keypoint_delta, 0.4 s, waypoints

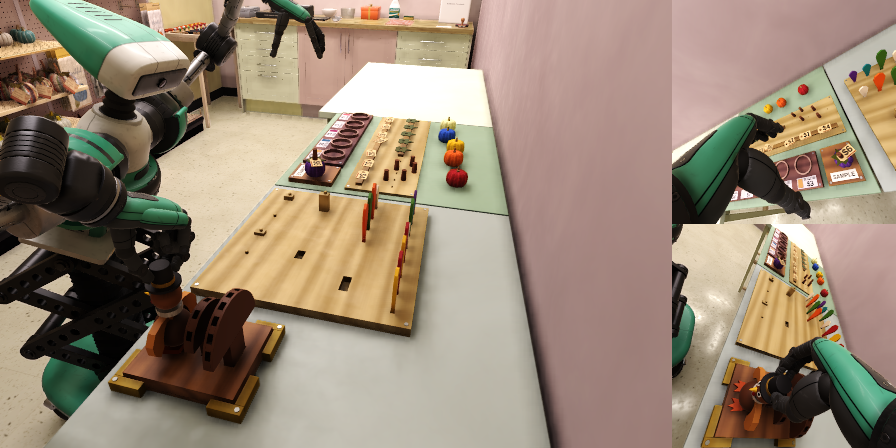R -233 351 461, 0 100 0, 53 0 85, 21, tips 15 29 124, 23 65 125, 6 65 125, -10 41 58, -21 41 52. L -97 190 1151, 0 100 0, -100 0 -2, 96, tips 15 12 123, 21 -106 124, 4 -106 125, -13 -107 122, -28 -104 102. Base. Camera 502, 1 52 86, 100 -2 0

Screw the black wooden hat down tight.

R498501499497501529504501474t501514496i499493498m501493497r499502498l500501498 L500500500 B500500500
